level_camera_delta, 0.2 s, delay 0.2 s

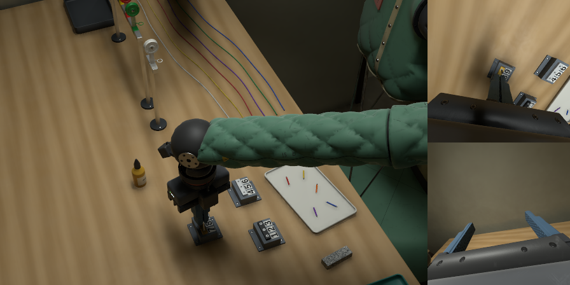R -243 735 1249, -83 7 -55, -54 14 83, 110. L -67 1063 833, -1 100 1, 85 0 53, 2. Camera 1114, -3 72 70, 100 4 0

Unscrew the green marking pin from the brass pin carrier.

R500500500 L500501500500392499498
